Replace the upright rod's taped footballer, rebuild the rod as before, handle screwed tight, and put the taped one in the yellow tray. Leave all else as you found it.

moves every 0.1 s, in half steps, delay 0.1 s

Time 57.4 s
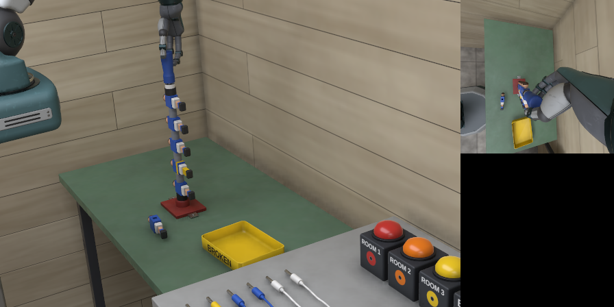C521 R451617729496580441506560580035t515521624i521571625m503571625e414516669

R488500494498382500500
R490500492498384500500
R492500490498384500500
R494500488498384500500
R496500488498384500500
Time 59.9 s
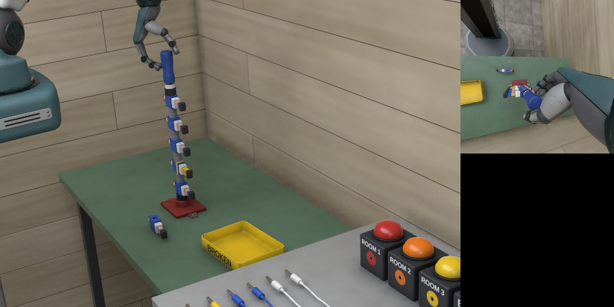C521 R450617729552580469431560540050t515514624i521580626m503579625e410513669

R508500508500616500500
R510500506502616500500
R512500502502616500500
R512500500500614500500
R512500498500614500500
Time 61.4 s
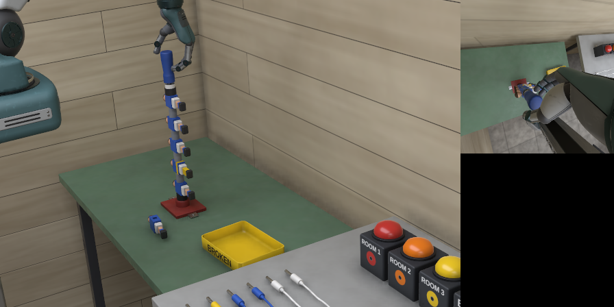C521 R451617728453580538562560449050t515514624i521580626m503579625e413507660

R490500492500616500500
R490500494500612500500
R490500498500598500500
R492500500500578500500
R496500500500546500500
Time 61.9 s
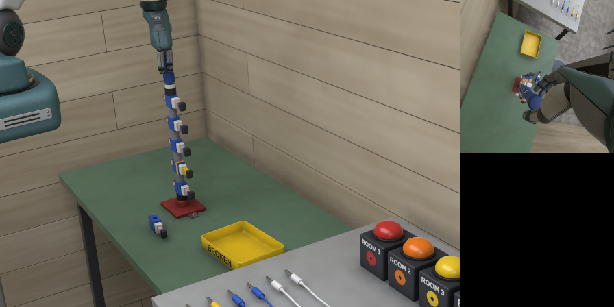C521 R451617728508580560490561421050t515514624i521580626m503579625e409504659

hold
hold
hold
R500500500498506500500t500512500i500488500m501489501
hold
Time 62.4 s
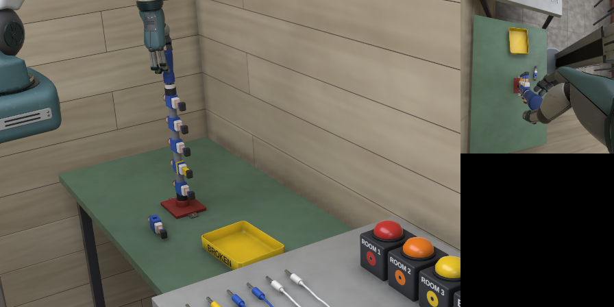C521 R451617728515580558480560423049t515515624i521580626m503578625e409504660

R502500498500488500500t500512500i500487500m501488500
R506500500500464500500t500501499i500497499m500496499
R510500502500430500500t500507498i500495498m500497498
R512500504502400500500t501514497i500491498m500496498
R512498504502388500500t501518496i500488497m501494497
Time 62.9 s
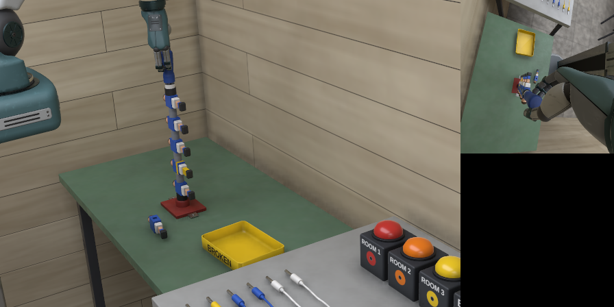C521 R451617728493580559509560420036t516520624i521572626m504571626e411505659

R510498506502386500500t500516497
R510498510502384500500m501493498
R508498510502384500500
R504498512502384500500
R502500514502384500500
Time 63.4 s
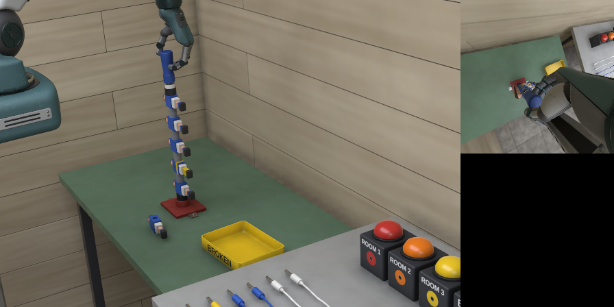C521 R451617728443580521574560471035t516521624i522571625m504572626e416510662

R498498512502384500500
R494496512502384500500
R490490510500386500500
R490486506500390500500
R492486502500416500500
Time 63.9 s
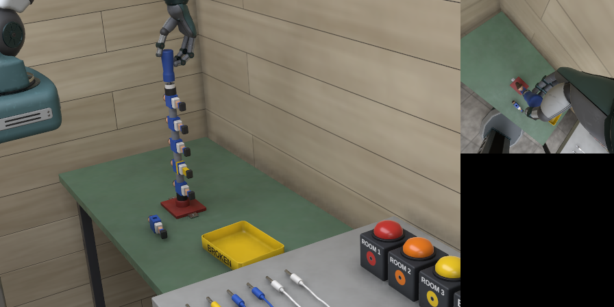C521 R451615729455580460560560553033t515523624i522571625m504572626e417515667

R494488500500448500500
R496478500500474500500t502514497i498488498m500492498
R500466500t502507499i499493499m500495499
R500466500
R500470500
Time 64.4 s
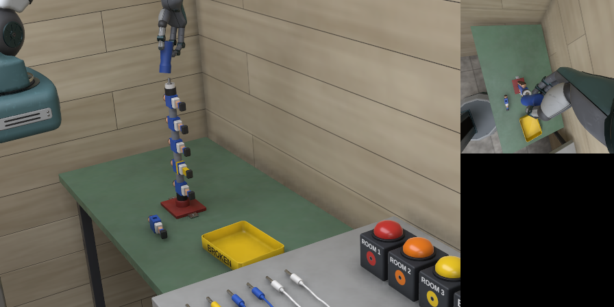C521 R451609729472580447538560571027t516526624i521568625m504568625e415513666

R500484498m500497499
hold
hold
hold
R488504506502498498500
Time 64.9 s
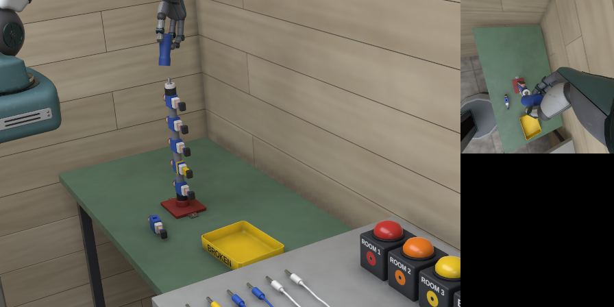C521 R451606729471580447538560570028t516525624i521568625m504567625e414512665

R472510513506494496500
R455524520510492494500
R443540526514490492500
R443560530514490494500t500510498
R453576534512490494500t500511497i499492498m501496498
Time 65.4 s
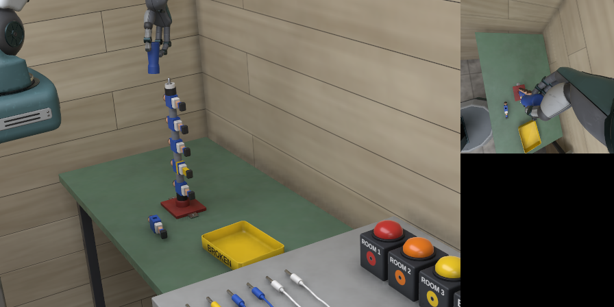C521 R441613734479585453536552578028t516525624i521568625m504567625e410510666

R469588533510492496500t500513497i499491498
R481594533508496496500i499490497m501495498
R487596530508498498500
R491598530506496498500
R491598532506496498500
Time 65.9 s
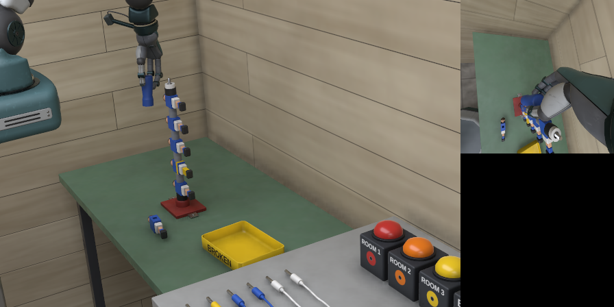C521 R434641744485590458532545583027t515526624i521567625m504568625e409524679

R491598532506498498500
R491598530506498498500
R491598530506496498500
R491598530
R491598530506498498500
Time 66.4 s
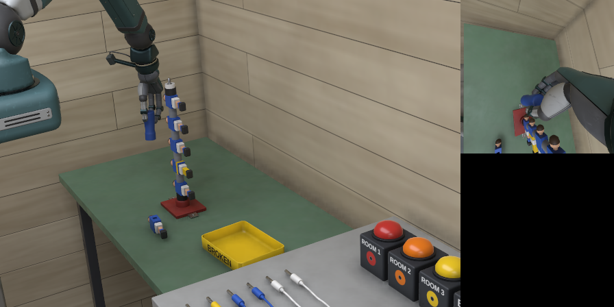C521 R431669753487591461530541586027t515526624i521567625m504568625e410547689

R489598530506498498500
R489596530506496498500
R491596528506496498500
R493592524t502513497i499491498
R494580514504500500500
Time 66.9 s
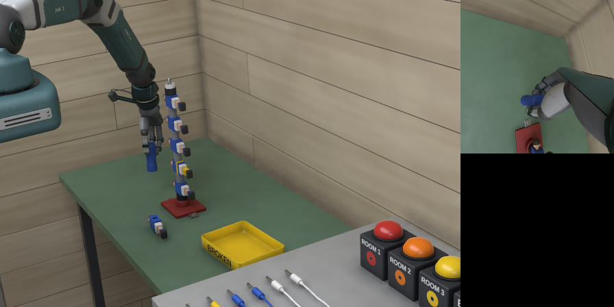C521 R429693760489593464529537588027t515526624i521567625m504568625e409569692

R498564506
R500544504
R500528500t501511498i500492498m500496499
R500512500t501508498i500494498
hold
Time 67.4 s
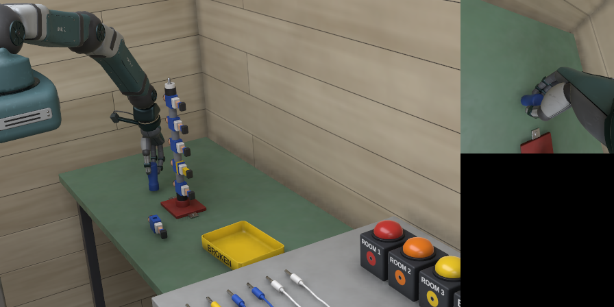C521 R428706762489593465529536589027t515526624i521568625m504568625e407589690

hold
Ri499494499m500497499
Rt501507499i499495499m500498499
R500502500t500502500i500498500m500499500
Rt500499500i500501500m500501500
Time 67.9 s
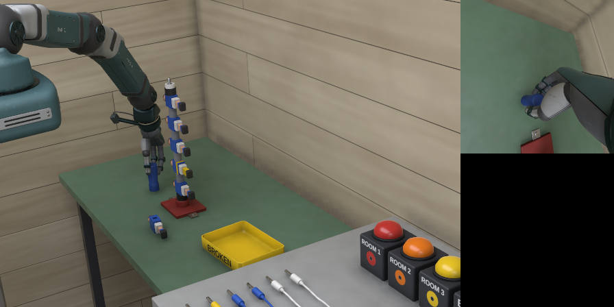C521 R428707762489593466529536589028t516525624i521568625m504568625e407589690

Rt500497500i500503500m500503500
R500494500t500495500i500505500m500505500
R502478500t500487500i500513500m500514500
R504458498t500489500i500511500m500512500
R514430496502504500500
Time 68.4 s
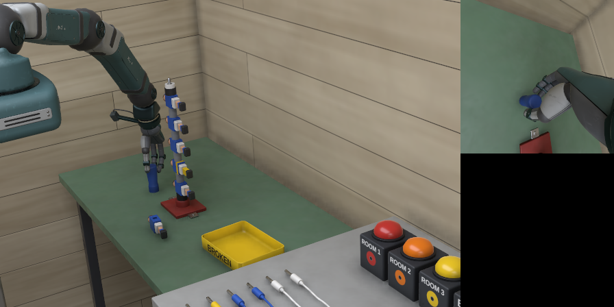C521 R429702762490593466529536589051t515514624i521580625m504580625e408583691

R528408491506512500500
R547400482510522500500
R563402476512528502500
R571404474514532502500
R573404470514534502500
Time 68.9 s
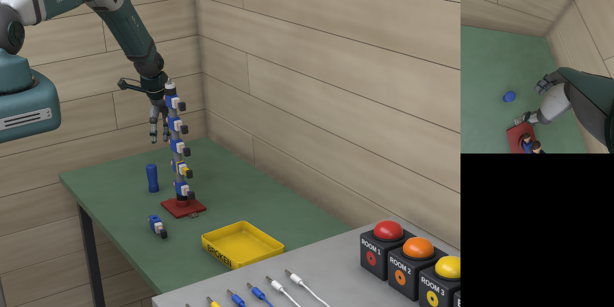C521 R442676758483596479547527584056t515511624i521582625m504583625e415553688

R573404468514532502500
R571404466514532502500
R571404464516532501500
R571406462516530499500
R569406456516530499500
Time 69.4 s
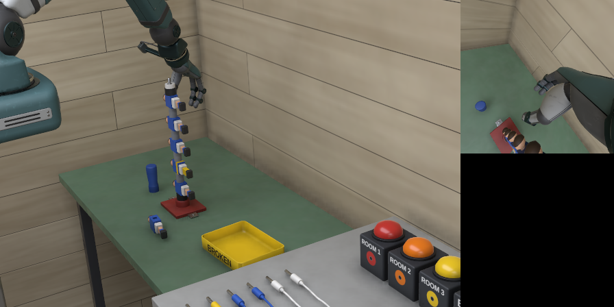C521 R461650749479598500571515569056t515511624i521582625m504583625e421530676

R562410448516532501500
R546426430518534501500
R527446413520532499500
R499478398520530499500
R474504391518526501500
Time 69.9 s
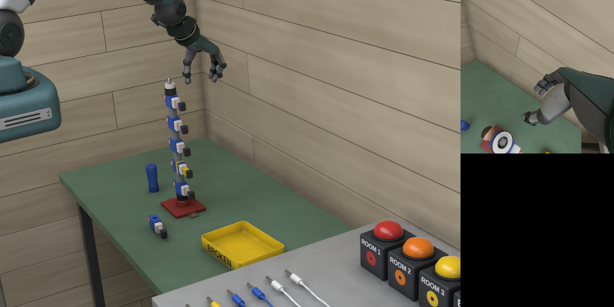C521 R470632729483595524589505546056t515511624i521582625m504583625e421511660

R461520401516522501500
R457528423514516500500
R457532465510506500500
R458530509506496500500
R459528541502490502500
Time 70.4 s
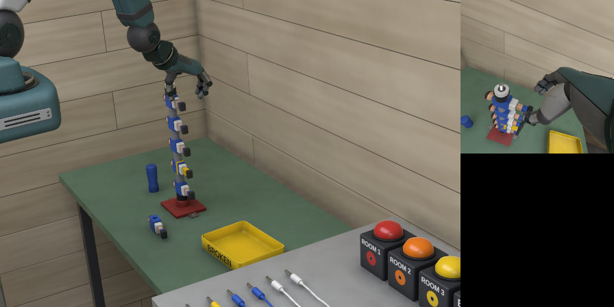C521 R460638714486592537593500536056t515511624i521582625m504583625e421509657

R464522557500488502500
R472516551500488500500
R481512537500492500500
R489506520500496500500
hold
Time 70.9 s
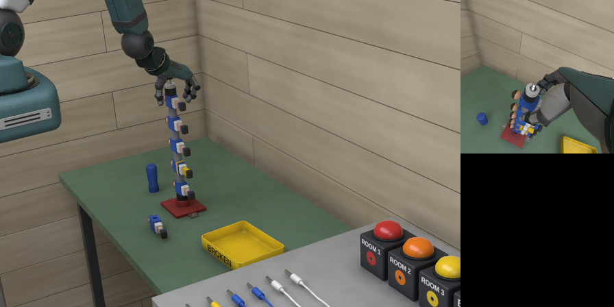C521 R452643726482592536590500544056t515511624i521582625m504583625e419514665

hold
hold
R500500502t500513500i500488500m500488500
R498500504
R498500502500498500500t500512500i500488500m500488500
Rt500510500i500488500m500488500
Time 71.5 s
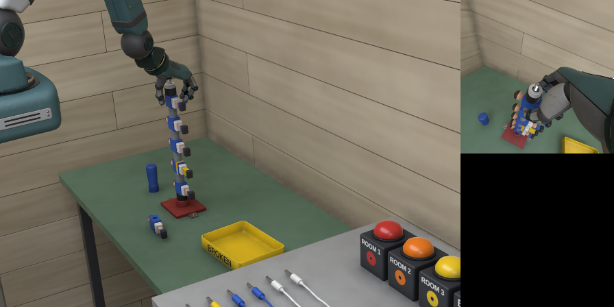C521 R452643727482591536590500545036t515522624i521572625m504572625e418515665

R500500500500500500500t500509500i500488500m500488500
R500498500t500510500i500494500m500494500
R500484500t500499500m500497500
R500466500t500505498i500496498m500499498
R500442500t501510496i499491497m500496498
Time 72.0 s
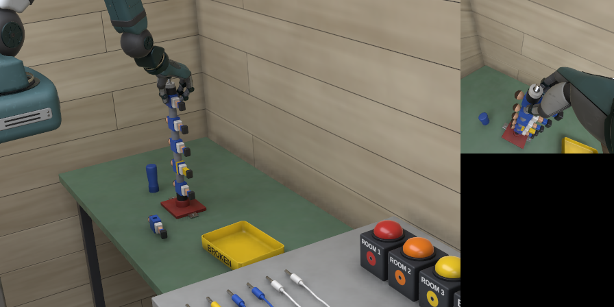C521 R452641727482592536589500545020t515528625i521563626m504563626e417512664

R500422498t501516495i499490497m501496498
R500412500
R500416500t501515496i500490497m500494498
R508436504m500494498
R522462507500502500500
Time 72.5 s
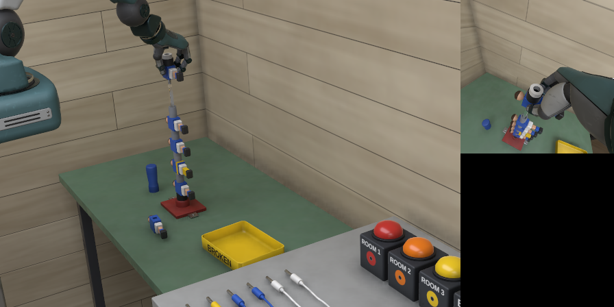C521 R452620727482591536589500545017t515529624i521561625m504562625e409499652

R542494513500506500500
R563518516500508500500
R577536515500510500500
R584546513500512500500
R582558507500512500500
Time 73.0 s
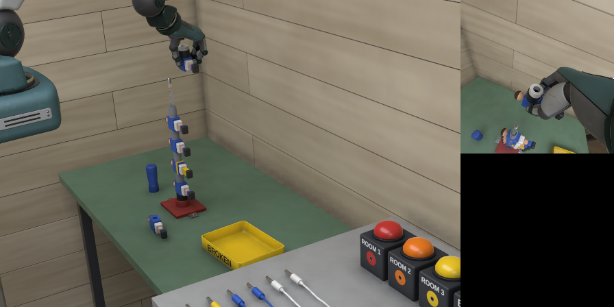C521 R467623731484592537592500538017t515529624i522561625m504562625e418507657

R578568499502510500500
R566578490502510498500
R556588484500508498500
R541594481500508500500
R531598477502508500500
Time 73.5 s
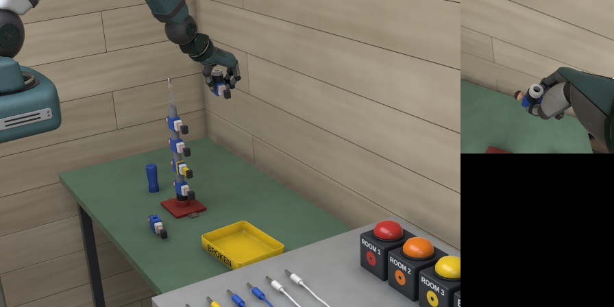C521 R485643730488592538595501530017t515529624i522561625m504562625e432525664

R525598475502506498500
R521598473500504498500
R519598475500506500500
R519598475500506500500
R519600475500506500500
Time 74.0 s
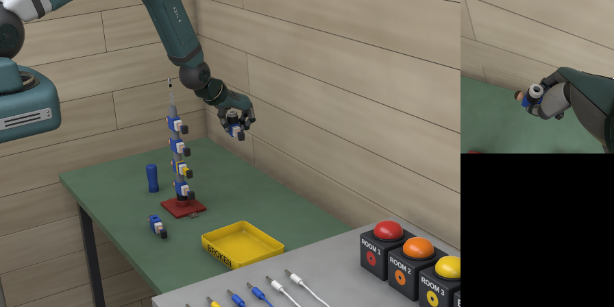C521 R491671724490591539597501524017t515529624i522561625m504562625e442547667

R521598475500506498500t503515496
R521598473500506498500
R519596473500506500500
R515594477
R513590482500504498500
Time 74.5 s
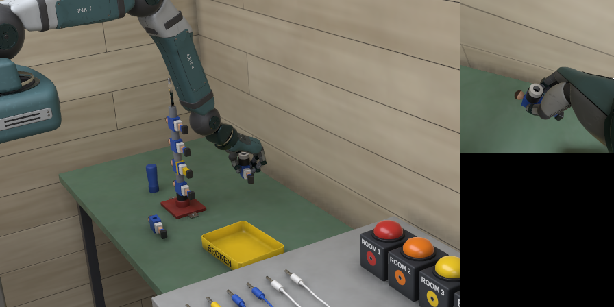C521 R496698718491592539598501520017t516529624i522561625m504561625e446573666

R510578486
R506562492
R502542496
R500526498
R502512498
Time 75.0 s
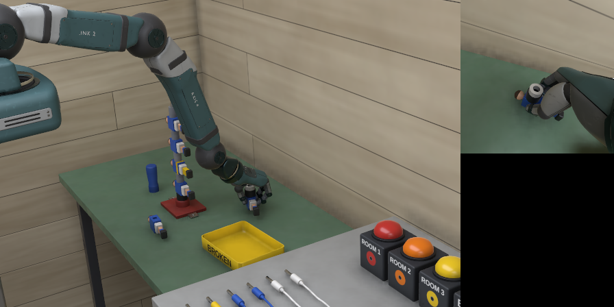C521 R498716716493592539598500518017t516529624i522561625m504561625e445589663

hold
hold
hold
Rt500508498i499495498m500498499
Rt501500500i500499500m500499500
R500500500t500498500i500502500m500502500
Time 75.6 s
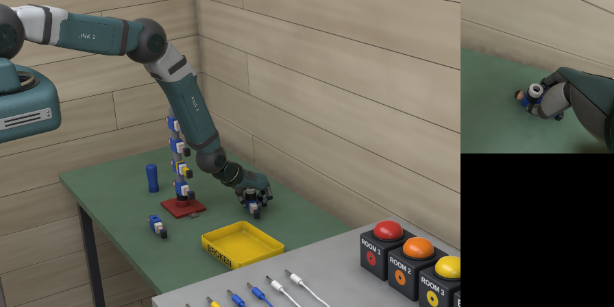C521 R498717716493592539598500518018t516529624i521562625m504562625e445590663

Rt500496500i500504500m500504500
Rt499490500i500513500m500512500
Rt499482500i500520500m500519500
Rt499487500i500516500
hold
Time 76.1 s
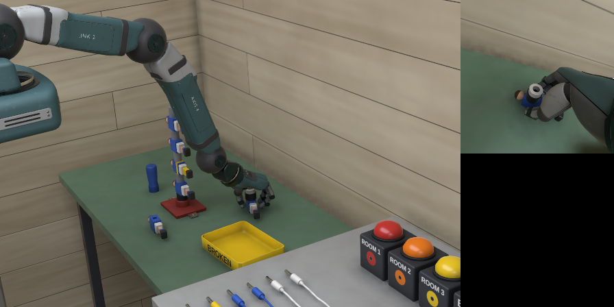C521 R498717716493592539598500518047t516515625i522578626m504577625e445590663

hold
hold
hold
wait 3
R500498498
hold
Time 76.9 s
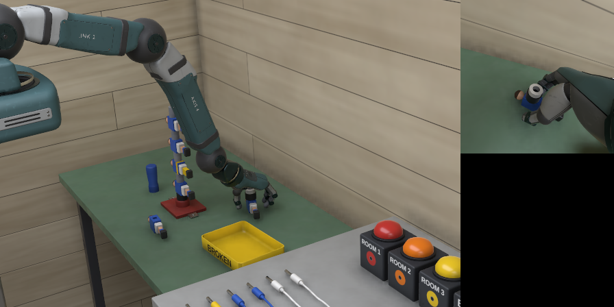C521 R498716715493592539598500518056t515511624i521582626m504582625e445590663

R502490490500502500500
R503478478500504500500
R503460466500506500500
R498442452500508500500
R482424453
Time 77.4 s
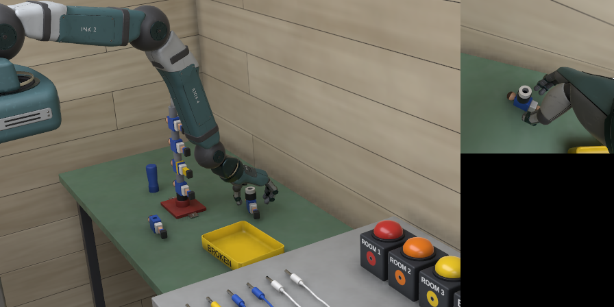C521 R498708708495591540599500514056t515511624i521582626m504582625e449578662

R459414467
R439410480500496502500
R430410486500494502500
R428408488500492500500
R428408490500492500500
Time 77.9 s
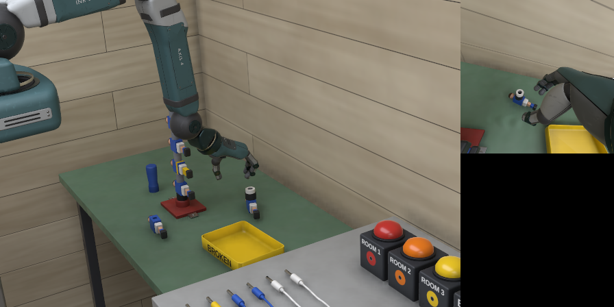C521 R483683701494591540599499517056t515511624i521582626m504582625e446550662

R428408498500490502500
R430408510498488502500
R435412528498486502500
R439420546500484502500
R446442560500482500500
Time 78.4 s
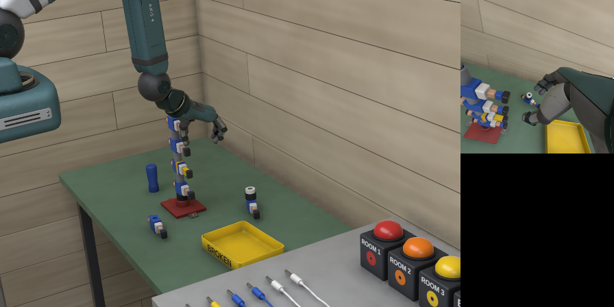C521 R466659705489592539596500527056t515511624i521582626m504582625e433526663

R450470572500482500500
R454494574500482502500
R460510571500484502500
R466516559500486500500
R475514545502490500500
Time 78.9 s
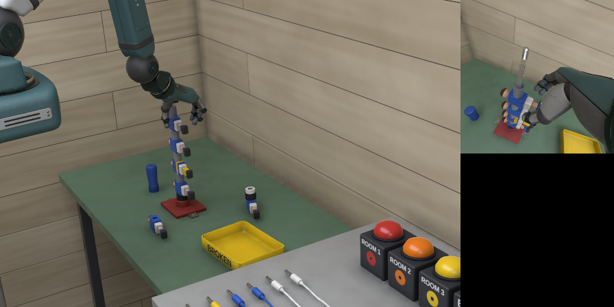C521 R454657723483592536591500542056t515511624i521582626m504582625e425525670

R485508529502494500500
R492504512
hold
hold
R500500502t500507500i500494500m500494500
R498500504t500513500i500488500m500488500
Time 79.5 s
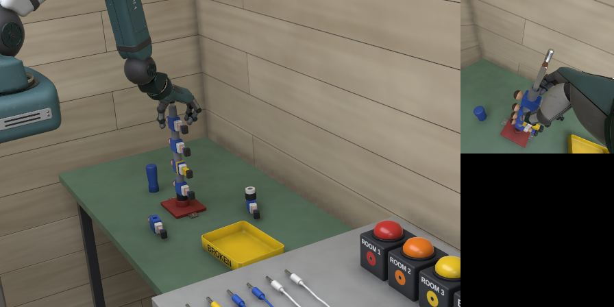C521 R452659727482592536590500545056t515511624i521582626m504582625e424527672

Ri500488500m500488500
Rt500511500i500487500m500488500
Rt500510500i500487500m500488500
R500498500t500510500i500491500m500489500
R500482500t500509500i500493500m500494500
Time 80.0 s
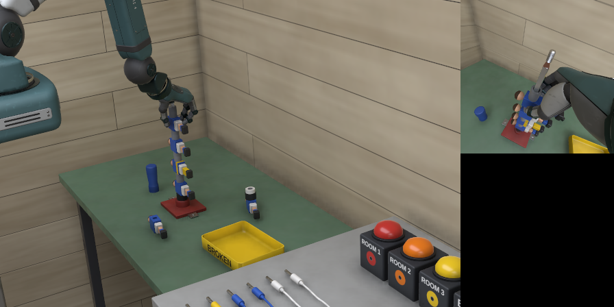C521 R452659727482591536589500545021t515528625i522563626m504564626e423527672

R500462500t500502499i499496499m500499499
R500436500t501508497i499493497m500498498
R500414500t501514495i499490496m500496497
R500402498t502517495i500490496m500495498
R500400498i500489496m500495498
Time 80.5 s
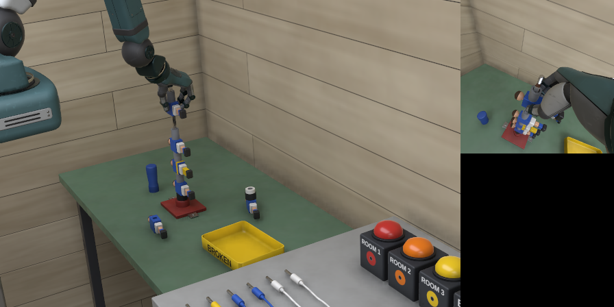C521 R452643727482591536590500545017t515529624i521561625m504562625e417512664

R500400500
R498406500t501516495
R492424502500498500500i499489497
R482448507500496500500
R462484515498492500500
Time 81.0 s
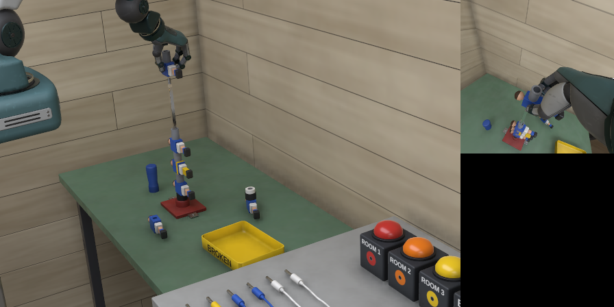C521 R451619727482591536589500545017t515529624i522561626m504562625e408498651

R441514520500486500500
R423540521500484500500
R415556521500482500500
R421570519500484500500
R430582512500486502500
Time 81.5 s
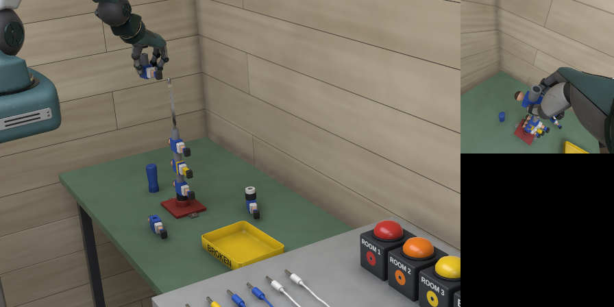C521 R433627732477592533582500557017t515529624i522561626m504562625e405503661

R444592508500488502500
R458598505500492500500
R470604505502494500500
R482606503502496500500
R486608500
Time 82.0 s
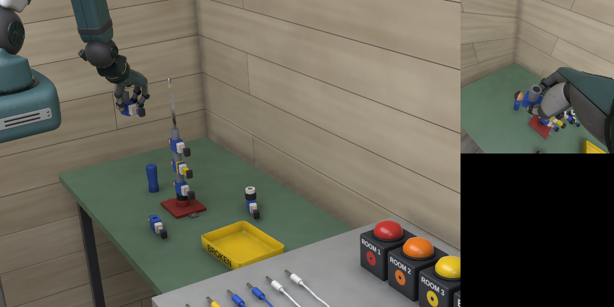C521 R421654734474592531577500564017t515529624i522561626m504562625e407524679

R486608500500498500500
R488606500500496500500
R488606500
R488606498500498500500
R488608498500498500500
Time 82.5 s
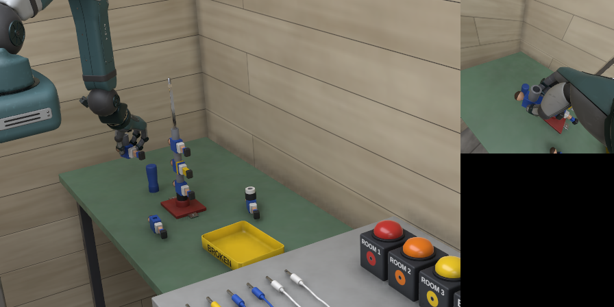C521 R417684734473591530575500566017t515529624i522561626m504562625e409552690

R490604498500498500500
R492600498500498500500
R496586498
R498568500
R500548500
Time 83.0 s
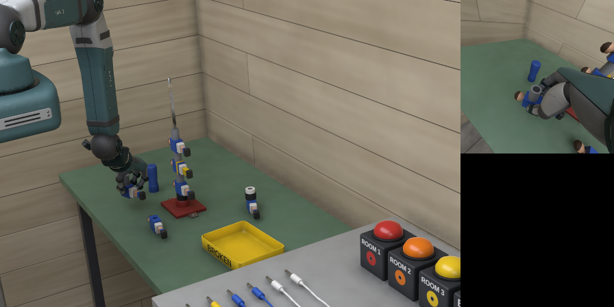C521 R414711734472592529574501568017t515529624i522561626m504562625e408577692

R502530498
R502514498
hold
hold
Rt501508498i499494498m500497499
Rt500499500i500499500m500499500
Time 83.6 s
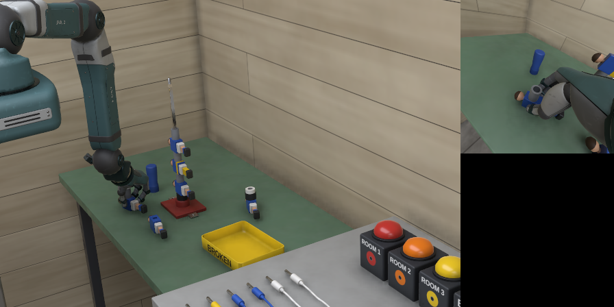C521 R414716734472591530574500568017t515529624i522561626m504562625e408582691

Rt500498500i500502500m500502500
Rt500496500i500505500m500505500
Rt500491500i500514500m500512500
Rt500488500i500516499m500513500
Rt500493500i500511499
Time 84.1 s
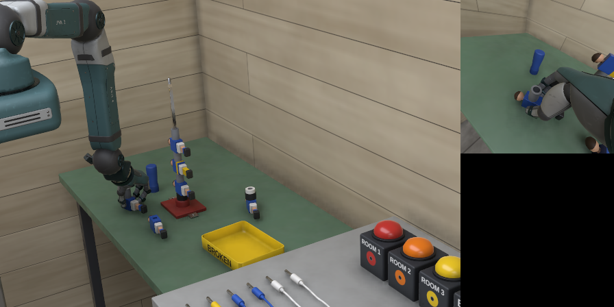C521 R414716734472591530574500567028t515524624i522566626m504567625e408582691

Ri500504500
hold
hold
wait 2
R506492494
R515478483500504500500
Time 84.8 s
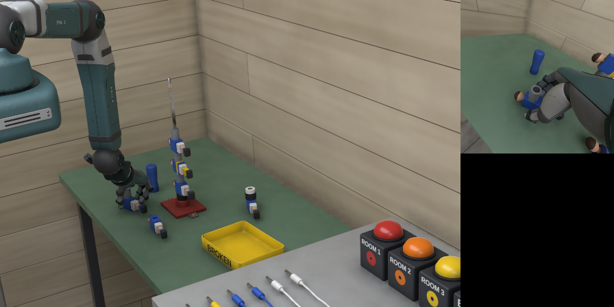C521 R415716734473592530574500567045t515517624i522577626m504576625e409581691

R527460471500508500500
R537442457500512500500
R538424447500512500500
R532412443500512500500
R526404439500512500500
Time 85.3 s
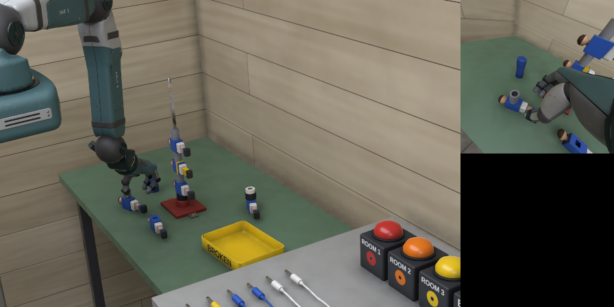C521 R423701723476592532580500560045t515517624i522577626m504577625e417564689

R522400437500512500500
R518400439500512500500
R516400439500512500500
R520404443500512500500
R530414453498514500500
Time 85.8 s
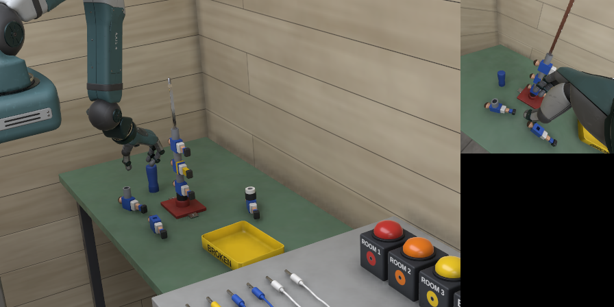C521 R428676708479591535586500552045t515517624i522577626m504577625e422542681

R549436472498516500500
R570468498500516500500
R589498517500516500500
R601520529500514500500
R589532541500510500500
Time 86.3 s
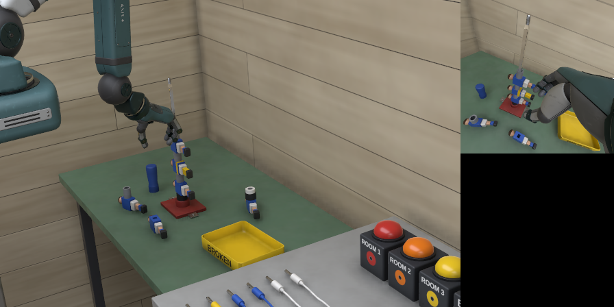C521 R446664704485591538593500538045t515517624i522577626m504577625e429530669

R562534554500502500500
R526530563500494500500
R492528570500488498500
R476522563500486498500
R476516549500490500500
